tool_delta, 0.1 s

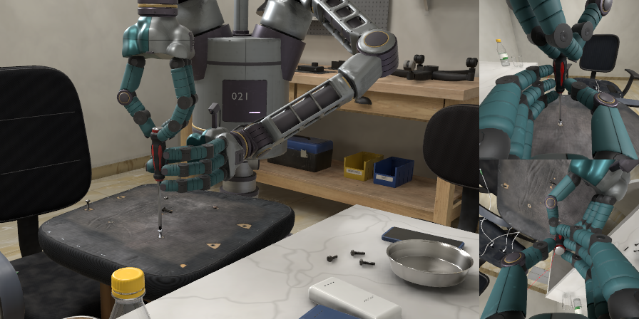R -171 241 1241, 0 100 -1, 99 0 -12, 18, tips 0 -23 231, 37 6 232, 0 24 235, -37 17 235. L -161 334 1238, -60 1 -80, -80 0 60, 18, tips 0 26 232, 37 -25 233, 0 -20 235, -37 -14 234. Camera 461, 0 25 97, 100 -1 0

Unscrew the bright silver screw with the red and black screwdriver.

R500496503499501450485t500510496i500500500m500493497r500493497 L500501501500500500485t500495498i500502500m500502499r500501500
